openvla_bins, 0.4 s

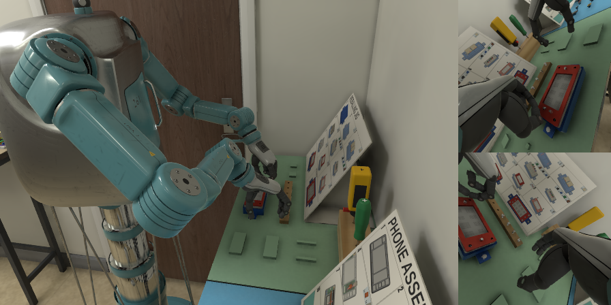R 100 165 895, 6 89 44, 99 -11 8, 64, tips 16 7 124, 21 86 125, 5 86 126. L 119 95 1095, 6 89 44, -74 -26 63, 0, tips 17 -39 106, 19 -51 107, 7 -44 68. Base. Camera 624, -6 -89 -45

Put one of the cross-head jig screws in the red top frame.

128 128 128 128 128 128 170 128 128 128 128 128 128 128 128 128 131 132 130 128 128 128 0 128 128 128 128 128 128 128 128 128 128 128 128
